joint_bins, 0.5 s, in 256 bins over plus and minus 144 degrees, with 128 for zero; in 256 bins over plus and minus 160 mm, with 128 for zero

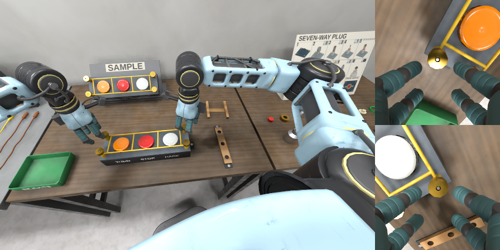R joints 84 51 -82 121 88 -95 116, 402 -160 115, 1 0 -100, 69 -73 0, 33, tips 19 -25 131, 19 25 131, -19 25 131, -19 -25 131. L joints 96 39 -96 94 -85 87 -114, 501 158 115, 0 0 -100, -98 -20 0, 34, tips 19 25 131, 19 -25 131, -19 -25 131, -19 25 131. Torso joints 689. Base. Camera 121 -30 530, 54 -24 -80, -41 -91 0

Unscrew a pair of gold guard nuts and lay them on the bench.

126 127 128 128 127 128 164 78 128 128 128 128 128 128 128 128 128 128 128 128 126 126 129 124 127 128 91 78 128 128 128 128 128 128 128 128 128 128 128 128 128 128 128 128
